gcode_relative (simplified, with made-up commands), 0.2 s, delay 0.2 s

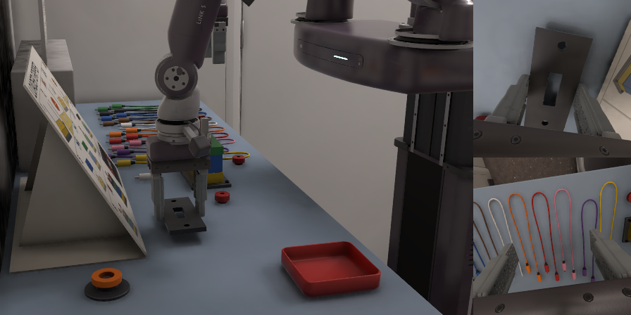R 235 -412 1059, 0 0 -100, 0 100 0, 94. L 444 90 881, -1 0 -100, 100 -5 -1, 58. Base. Camera 671 1015 1264, -32 -90 -29, -94 33 1

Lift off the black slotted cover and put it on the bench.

T1 G91 G1 X-0.2 Y-0.4 Z-0.1
T2 G91 G1 X0.1 Y-0.5 Z-3.6 A0.0 B0.0 C0.0 S52.6
